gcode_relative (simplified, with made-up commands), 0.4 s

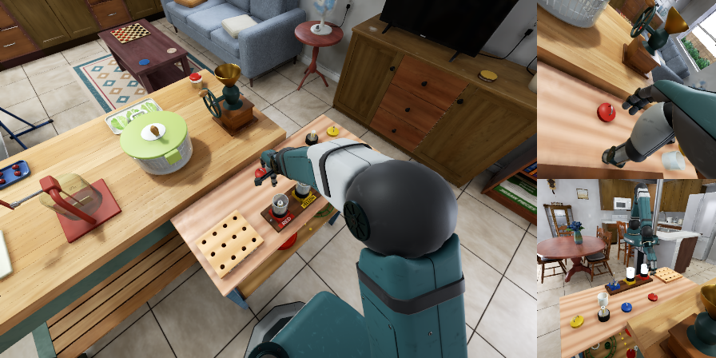R 280 571 140, 2 0 -100, 36 93 1, 72, tips 15 3 124, 24 90 125, 7 90 125. Base. Head 50 57. Camera -15 227 805, 35 42 -84, 77 -64 0

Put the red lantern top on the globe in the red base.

G91 G1 X26.4 Y71.5 Z-48.6 A0.5 B0.8 C-0.5 S72.3
